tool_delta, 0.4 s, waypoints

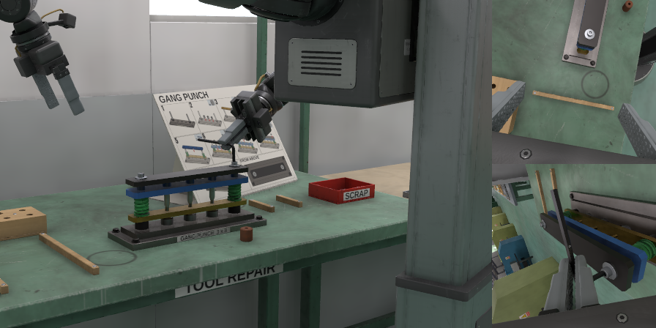R -41 253 1577, -57 52 -63, 34 86 39, 5. L -339 148 1352, 33 91 24, 59 0 -81, 110. Base. Camera 1293, 0 19 98, 100 -1 0

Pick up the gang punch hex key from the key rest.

R501502505503478487495 L499499500 B500500500
